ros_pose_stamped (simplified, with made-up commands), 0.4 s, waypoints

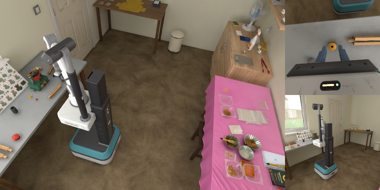R 416 -256 38, -1 0 -100, 0 100 0, 37. Base. Camera -667 831 1441, 12 -63 -77, -96 -27 7
pose: {position: {x: 0.4155, y: -0.2564, z: 0.0380}, orientation: {x: -0.002, y: -1.000, z: -0.001, w: 0.003}}
gripper: {position: 0.0369}
base: {forward: 0.0000, left: 0.0000, turn_left: 0.000}

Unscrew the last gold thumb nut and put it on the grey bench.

pose: {position: {x: 0.4418, y: -0.2327, z: 0.1514}, orientation: {x: -0.199, y: -0.980, z: 0.000, w: 0.002}}
base: {forward: 0.0001, left: 0.0000, turn_left: 0.000}
